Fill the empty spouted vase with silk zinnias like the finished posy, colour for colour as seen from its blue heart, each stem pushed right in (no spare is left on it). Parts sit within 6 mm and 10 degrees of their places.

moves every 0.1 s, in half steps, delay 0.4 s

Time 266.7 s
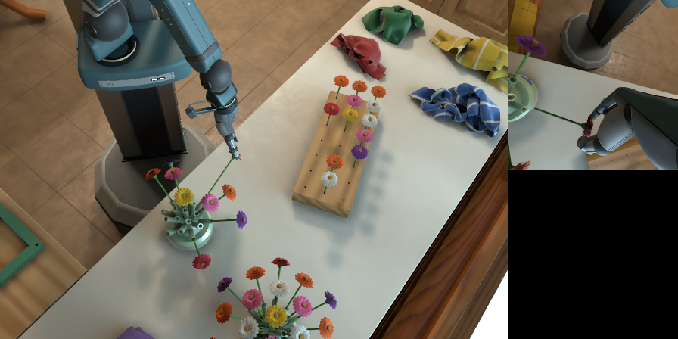C560 R490759409537559428495579561023t515519624i516572625m507544567e432636464

hold
R495506496499506497500
R492510490499510493500
R490514484500510496500
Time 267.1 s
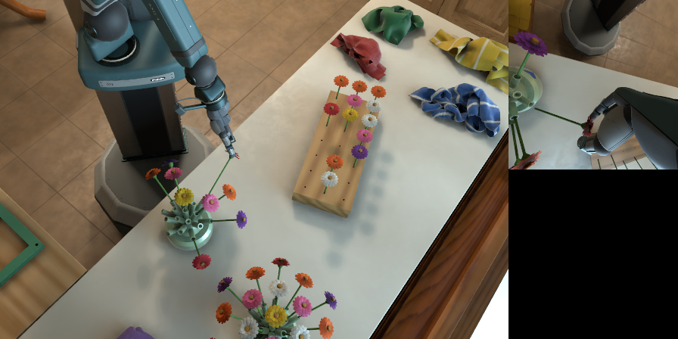C560 R490758409540552424502582557023t515519624i516572625m507544567e430635466

R490514480501508498500
R488518474500508500500
R485520471500508500500
R484518473500508500500
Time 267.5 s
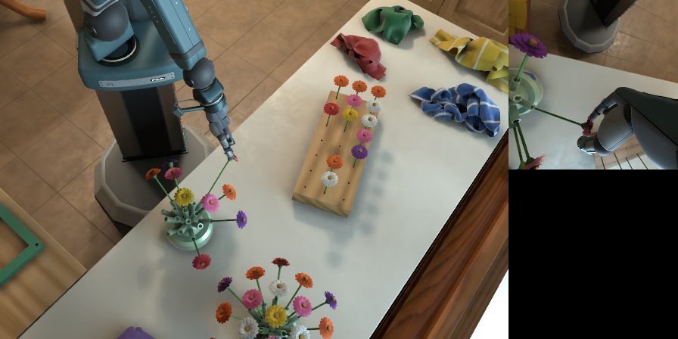C560 R488759407538550422507582556023t515519624i516571625m507544567e431636464

R487514476500506500500
R491508485
R496504494500502500500
hold
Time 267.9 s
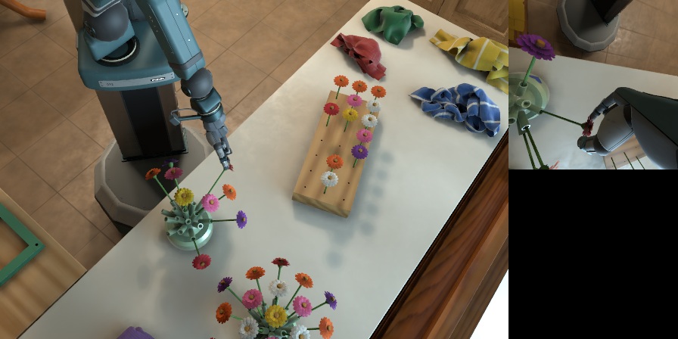C560 R485763401533550420510582556023t515519624i516571625m507544567e434638460

hold
hold
hold
R498500499t501504500i500496500m500500499
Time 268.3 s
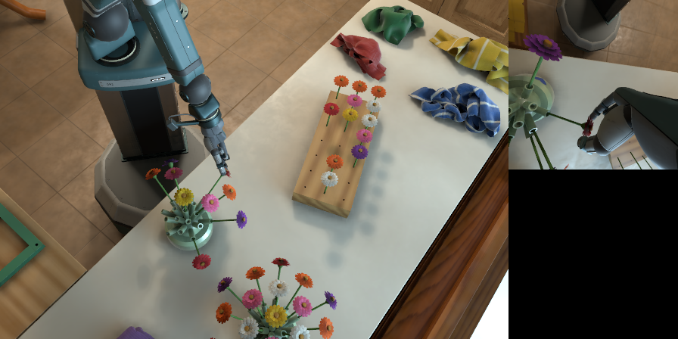C560 R484764399532550420511582556023t515519624i516571625m507544567e434638458

Rt500501500i500499500m500500499
Rt500499500i500501500m500500501
R502500501t500497500i500503500m500500501
R504498502500498500500t500495500i500505500
